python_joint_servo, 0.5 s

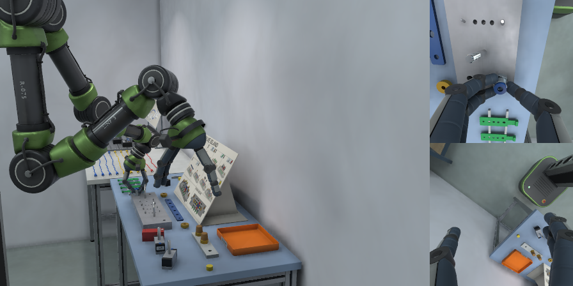R joints 19 -6 137 -17 -94 -160, 401 -360 1147, 0 0 -100, -70 71 0, 126, tips 0 -75 146, 12 74 147, -12 74 147. L joints 42 25 46 -26 -100 -42, 393 560 857, 2 -1 -100, -100 4 -2, 10, tips 0 14 144, 12 -14 146, -12 -13 146. Torso joints 812. Base. Camera 175 -1329 1453, 28 94 -21, 96 -29 0
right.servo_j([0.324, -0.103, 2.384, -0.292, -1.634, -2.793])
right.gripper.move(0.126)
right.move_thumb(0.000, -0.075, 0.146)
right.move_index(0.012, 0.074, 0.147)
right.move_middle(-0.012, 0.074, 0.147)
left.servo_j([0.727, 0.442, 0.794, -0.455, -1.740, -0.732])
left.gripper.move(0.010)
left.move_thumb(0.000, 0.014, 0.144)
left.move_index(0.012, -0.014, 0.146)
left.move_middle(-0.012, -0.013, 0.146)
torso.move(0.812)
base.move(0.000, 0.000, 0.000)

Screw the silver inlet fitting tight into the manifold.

right.servo_j([0.325, -0.105, 2.385, -0.289, -1.631, -2.793])
left.servo_j([0.688, 0.353, 0.933, -0.628, -1.597, -1.073])
left.gripper.move(0.000)
left.move_thumb(0.000, 0.001, 0.138)
left.move_index(0.012, -0.001, 0.141)
left.move_middle(-0.012, -0.002, 0.141)
